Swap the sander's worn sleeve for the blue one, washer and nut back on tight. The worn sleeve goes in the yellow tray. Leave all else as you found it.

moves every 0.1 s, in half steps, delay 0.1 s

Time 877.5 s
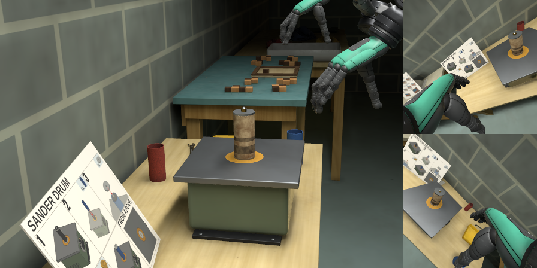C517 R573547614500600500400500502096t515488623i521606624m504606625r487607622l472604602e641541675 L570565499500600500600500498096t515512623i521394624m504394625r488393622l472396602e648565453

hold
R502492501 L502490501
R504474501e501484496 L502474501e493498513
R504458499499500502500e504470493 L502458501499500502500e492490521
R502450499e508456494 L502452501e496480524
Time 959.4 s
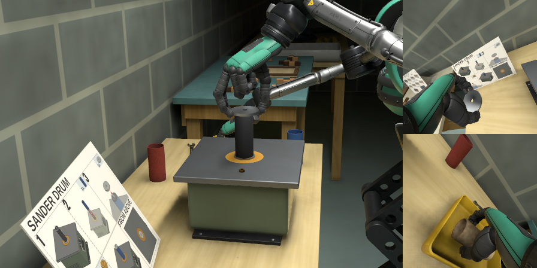C517 R522650677502599517401500516056t514511624i524581625m506581626r490543556l478542551e625574665 L518562488500600500598500518048t515486625i524424626m506422626r490457556l478459551e587539424

Rr500500505l501499504
Rr500498506l501499506
Rr500500503
R500496500r500500502l500499504
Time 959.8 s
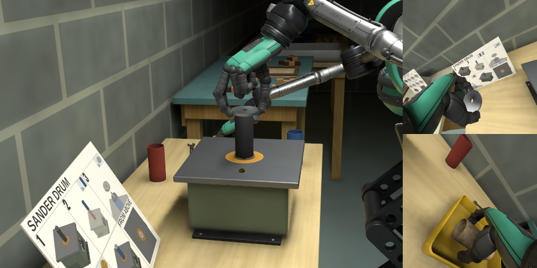C517 R522650677502599517401500516076t515501624i524592625m506592626r490542562l479540556e625574665 L518562488500600500598500518048t515486625i524424626m506422626r490457556l478459551e587539424

R500488500r500500502l500500502
R500474500t500501500r500499503l500500501
R500448500r500499501
R500424500r500499501
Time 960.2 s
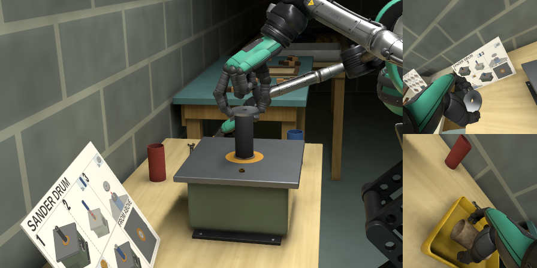C517 R522648677502599517401499516076t515501624i524592625m506592626r490541565l478539559e625573666 L518562488500600500598500518048t515486625i524424626m506422626r490457556l478459551e587539424

R500404498498504500500
R499394494497508503500
R499400486493518506500
R498412482490524511500
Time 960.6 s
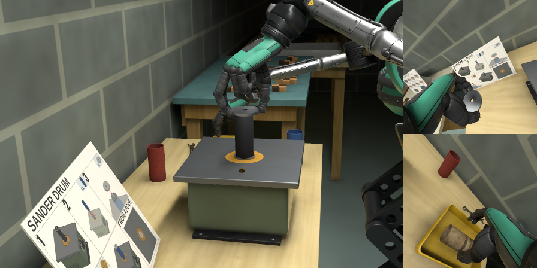C517 R522630677502599516402499518076t515501624i524592625m506592626r490540566l479539559e628566669 L518562488500600500598500518048t515486625i524424626m506422626r490457556l478459551e587539424

R496432476489530513500
R496444476487532514500
R494454475487532514500e499490502
R496460474487532514500
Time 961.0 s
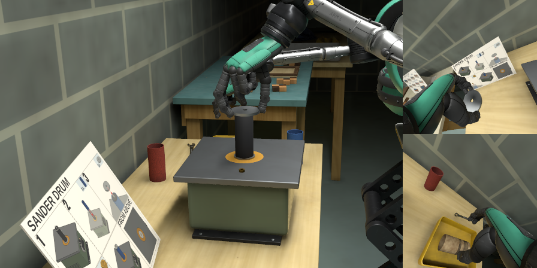C517 R521615672496599509408492537076t515501624i524592625m506592626r490540566l479539559e631563670 L518562488500600500598500518048t515486625i524424626m506422626r490457556l478459551e587539424

R495464472489532513500
R496468474487532514500
R495468472487532514500
R496468474487534514500 Lt501487498
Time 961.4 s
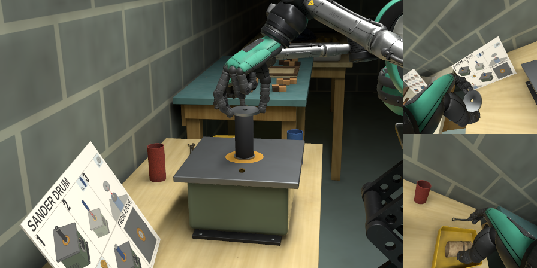C517 R520607667487599502419488558076t515501624i524592625m506592626r490540566l479539559e630562671 L518562488500600500598500518048t515486625i524424626m506422626r490457556l478459551e587539424

R495468472487534514500
R495468472489532513500
R496472476491528513500
R497478480492522510500
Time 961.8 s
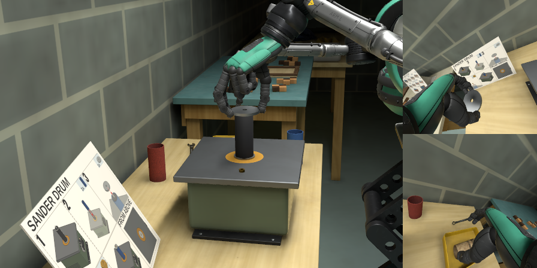C517 R518601661477597497436487576076t515501624i524592625m506592626r490540566l479539559e627564670 L518562488500600500598500518048t515486624i524424626m506422626r490457556l478459551e587539424

R499488488495512505500
hold
hold
hold
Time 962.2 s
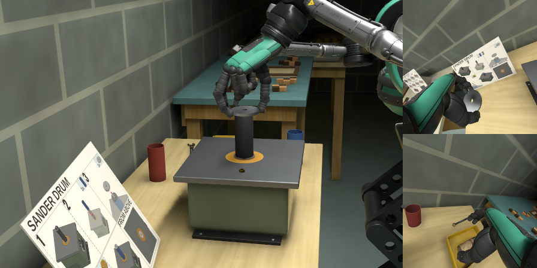C517 R518598659473596496445488582076t515501624i524592625m506592626r490540566l479539559e625566669 L518562488500600500598500518048t515486624i524424626m506422626r490457556l478459551e587539424

R514500505498496500500
R530504511496492501500
R557508523492484502500
R580512532488476503500
R598512539486470503500
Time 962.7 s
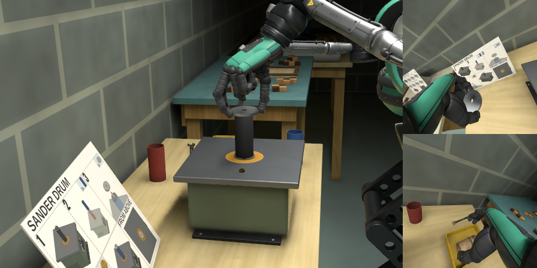C517 R523599660472596492440489580076t515501624i524592625m506592626r490540566l479539559e633561671 L518562488500600500598500518048t515486624i524424626m506422626r490457556l478459551e587539424

R609512541484468502500
R615514541484466502500e603342476
R611514540482466502500
R593510534484472504500
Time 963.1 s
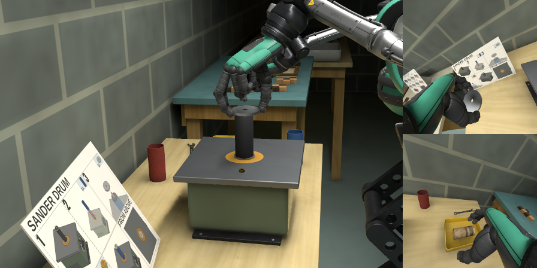C517 R544602667474594478425495566076t515501624i524592625m506592626r490540566l479539559e657534671 L518561488500600500598500518048t515486624i524424626m506422626r490457556l478459551e587539424

R571506530488480503500e532438471
R560506526492484502500e538486480
R560508524492484502500
R568520518490478502500
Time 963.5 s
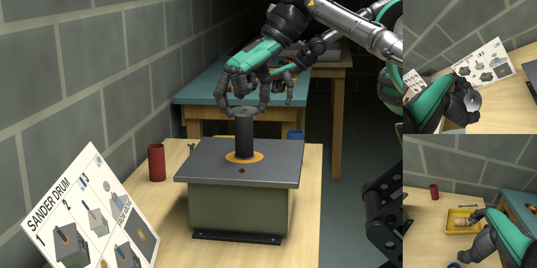C517 R560604673477591466415498553076t515501624i524592625m506592626r490540566l479539559e665520665 L518562488500600500598500518048t515486624i524424626m506422626r490457556l478459551e587539424

R578532514486474503500
R567548498486474503500
R550564477490480502500
R529566468494486501500
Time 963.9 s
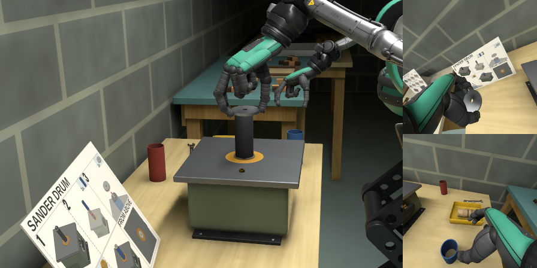C517 R574610676480588457408499540076t515501624i524592625m506592626r490540566l479539559e677530662 L518561488500600500598500518048t515486624i524424626m506422626r490457556l478459551e587539424

R516550473498492500500
R507526486500496500500
hold
R502502500
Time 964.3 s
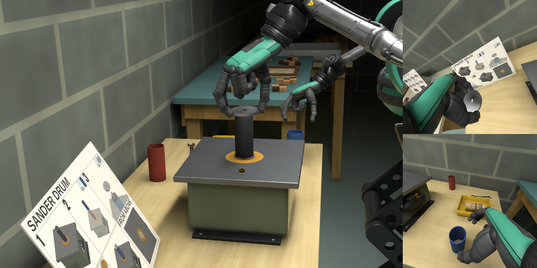C517 R578620670483587453406499534076t515501624i524592625m506592626r490540566l479539559e677535663 L518562488500600500598500518048t515486624i524424626m506422626r490457556l478459551e587539424

hold
R500500500
R498500499
R495510495
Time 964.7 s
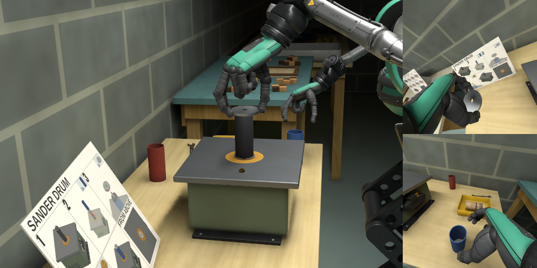C517 R578620670483587453406500534076t515501624i524592625m506592626r490540566l479539559e677535663 L518562488500600500598500518048t515486624i524424626m506422626r490457556l478459551e587539424

R489522490
R486538485
R483546482
R484548477
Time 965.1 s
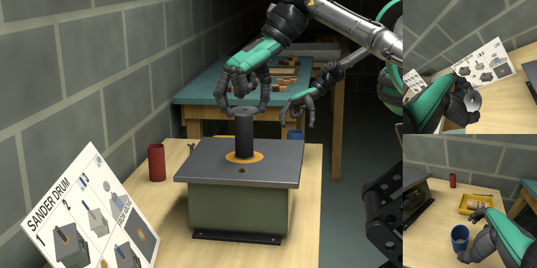C517 R576626668483587453406500534076t515501624i524592625m506592626r490540566l479539559e675537664 L518562488500600500598500518048t515486624i524424626m506422626r490457556l478459551e587539424

R488542476
R493536479500500500500
R497526486
R498514492
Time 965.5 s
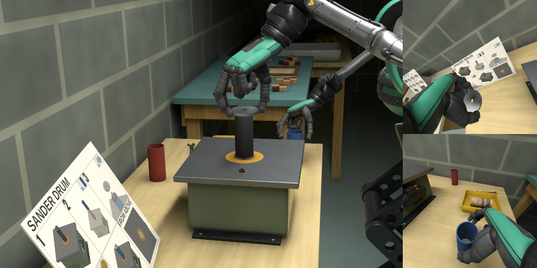C517 R574634663483587453406500533076t515501624i524592625m506592626r490540566l479539559e669541667 L518562488500600500598500518048t515486624i524424626m506422626r490457556l478459551e587539424

hold
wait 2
Rt500505500i500497500m500497500
Rt500507500i500495500m500495500
hold
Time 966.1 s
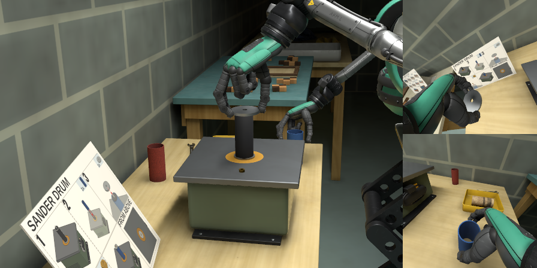C517 R574635663483587453406500534075t515502624i524591625m506592626r490540566l479539559e669541668 L518562488500600500598500518048t515486624i524424626m506422626r490457556l478459551e587539424

Rt500506500i500495500m500495500
Rt500505500i500495500m500495500
Rt500505500i500495500m500495500
Rt500504500i500495500m500495500
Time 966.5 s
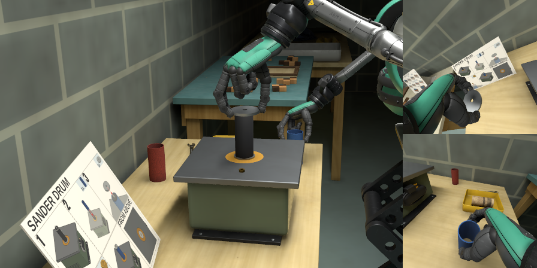C517 R574635663483587453406500534060t515510624i524585625m506585626r490540566l479539559e669541668 L518562488500600500598500518048t515486624i524424626m506422626r490457556l478459551e587539424

Rt500504500i500495500m500495500
Rt500504500i500495500m500495500
Rt500504500i500495500m500495500
Rt500499500i500495500m500499500
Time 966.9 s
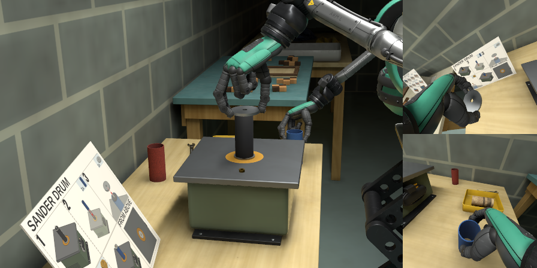C517 R574635663483587453406500534050t515514624i524579625m506580626r490540566l479539559e669541668 L518562488500600500598500518048t515486624i524424626m506422626r490457556l478459551e587539424

Rt500503500i500499500m500498499
Rt500509500i499498500m500496499r500500498l500500499
Rt501516498i499496499m500494498r500500497l501500497
R500498500t501516498i499494499m500493499
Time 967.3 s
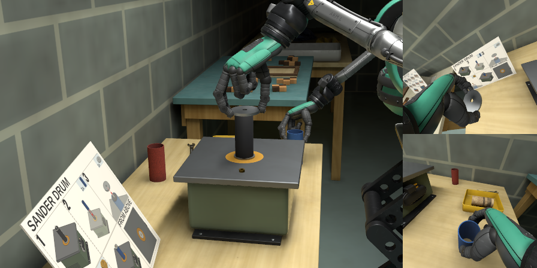C517 R574635663483587453406500534049t515514624i524577626m506578625r490540566l478539559e669541668 L518562488500600500598500518048t515486624i524424626m506422626r490457556l478459551e587539424

R500488500t501516498i499492499m500491499r500500497
R500472500t501514498m500491498r500500497l501500498
R499456496l500500498
R498442490r500500497l500500498
